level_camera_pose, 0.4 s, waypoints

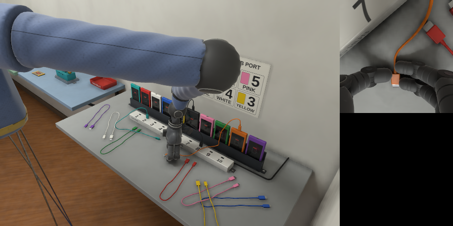R 9 807 882, -10 99 4, 16 5 -99, 7, tips 0 -19 159, 15 6 160, -15 15 160. Base. Camera 1661, 0 54 84, 100 -1 0
R502702471490599504516505401007t500500500i500500500m500500500 B500500500

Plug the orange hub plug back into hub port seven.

R502702470490599504516506401000t500505498i500498498m500496498
